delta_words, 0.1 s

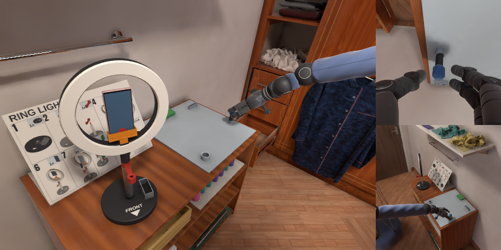R 283 526 947, -51 74 44, -65 1 -76, 46, tips 0 -35 177, 15 34 178, -15 33 178. Base. Camera 617, 4 56 83, 100 -7 0

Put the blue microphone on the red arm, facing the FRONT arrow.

R left 8 down 11 away 6 open 1t500500500i500500500m500500500 B500500500
